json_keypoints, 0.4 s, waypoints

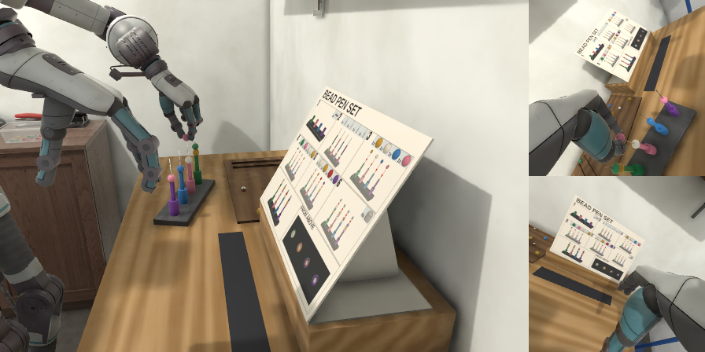R 489 -349 289, 0 0 -100, 100 0 0, 119, tips 21 -14 152, 30 130 154, 6 130 155. L 494 206 194, 10 19 -98, -89 45 0, 5, tips 22 -39 153, 24 -73 155, 9 -55 83. Base. Camera 720 -845 482, -1 93 -37, 100 1 -1
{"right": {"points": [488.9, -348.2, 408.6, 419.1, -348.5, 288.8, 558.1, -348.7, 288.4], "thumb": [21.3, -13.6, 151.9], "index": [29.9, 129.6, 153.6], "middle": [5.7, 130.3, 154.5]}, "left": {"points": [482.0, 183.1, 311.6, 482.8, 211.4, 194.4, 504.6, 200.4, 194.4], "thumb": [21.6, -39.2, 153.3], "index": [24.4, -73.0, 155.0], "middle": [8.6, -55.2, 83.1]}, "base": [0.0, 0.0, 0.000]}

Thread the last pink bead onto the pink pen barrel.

{"right": {"points": [488.3, -348.4, 408.7, 418.9, -348.4, 288.6, 557.9, -348.4, 288.7], "thumb": [21.2, -13.5, 151.9], "index": [30.0, 129.5, 153.6]}, "left": {"points": [482.5, 184.6, 302.9, 485.3, 211.7, 185.6, 503.1, 202.7, 185.6], "thumb": [22.3, -44.5, 152.1], "index": [25.1, -68.2, 153.6], "middle": [8.6, -54.3, 84.8]}, "base": [-0.5, 0.5, 0.000]}
